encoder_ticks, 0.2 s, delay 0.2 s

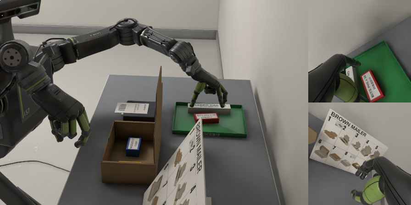R joints 116 68 -68 96 -93 103 -153, 439 -379 1146, 0 0 -100, 100 0 0, 34, tips 15 23 125, 24 71 125, 6 71 125, -10 40 66, -22 39 59. L joints 105 47 -102 83 68 -72 63, 619 312 926, -1 0 -100, -92 -40 1, 96, tips 15 10 123, 23 -100 126, 6 -104 125, -10 -40 66, -21 -39 60. Torso joints 306. Base. Camera 913 -1204 1723, -28 84 -46, 95 32 1
3373,2816,1278,3137,992,3218,309,34,15,23,125,24,71,125,6,71,125,-10,40,66,-22,39,59,3239,2580,887,2987,2819,1233,2770,96,15,10,123,23,-100,126,6,-104,125,-10,-40,66,-21,-39,60,306,0,0,2048

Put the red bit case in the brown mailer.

3373,2816,1278,3137,992,3218,309,34,15,23,125,24,71,125,6,71,125,-10,40,67,-21,39,60,3190,2584,879,3000,2776,1263,2816,96,15,6,124,23,-101,125,6,-101,125,-10,-40,66,-22,-39,59,306,0,0,2048
